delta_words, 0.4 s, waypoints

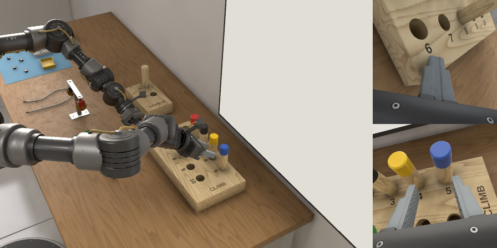R 74 1030 1107, 64 66 38, 51 0 -86, 46. L -136 1115 1283, 67 53 -52, -20 -54 -82, 0. Base. Camera 1182, 0 64 77, 100 0 0

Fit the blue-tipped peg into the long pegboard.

R right 43 down 45 away 5 tipaway 0 L down 9 tipleft 1 B500500500
